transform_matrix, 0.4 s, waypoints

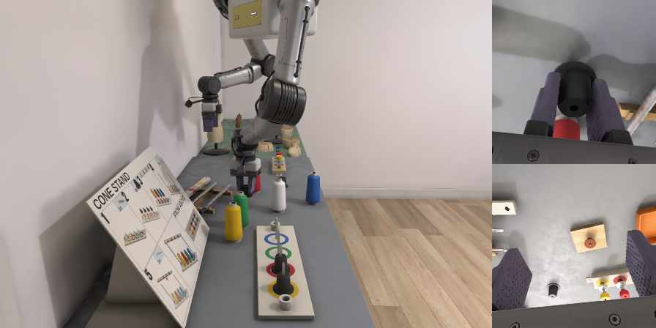R 110 -300 212, 0 0 -100, -57 -82 0, 94. L 132 71 58, 0 0 -100, 70 -71 0, 29. Base. Camera 659 1133 497, -43 -86 -29, -89 45 -1
right matrix: 0.825 -0.566 -0.002 0.110 -0.566 -0.825 0.001 -0.300 -0.002 0.001 -1.000 0.212; gripper: 0.094
left matrix: 0.711 0.704 0.000 0.132 0.704 -0.711 0.000 0.071 0.000 0.000 -1.000 0.058; gripper: 0.029
base: 0.000 0.000 0.000

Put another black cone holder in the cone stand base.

right matrix: 0.826 -0.564 -0.003 0.110 -0.564 -0.826 -0.001 -0.300 -0.002 0.002 -1.000 0.211
left matrix: 0.710 0.704 -0.001 0.163 0.704 -0.710 0.001 0.197 0.000 -0.001 -1.000 0.141; gripper: 0.023
